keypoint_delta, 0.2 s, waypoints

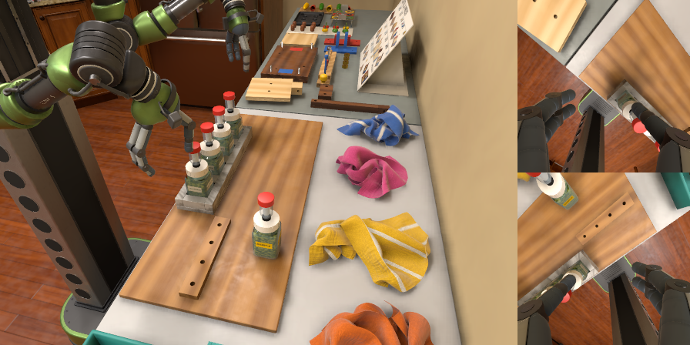R -195 415 577, 0 100 0, -72 0 -69, 79, tips 0 -49 146, 12 47 147, -12 48 146. L -70 416 1062, 1 100 0, 40 0 -92, 79, tips 0 49 145, 12 -47 147, -12 -48 147. Base. Camera 650, -2 63 78, 100 3 0

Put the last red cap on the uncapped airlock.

done
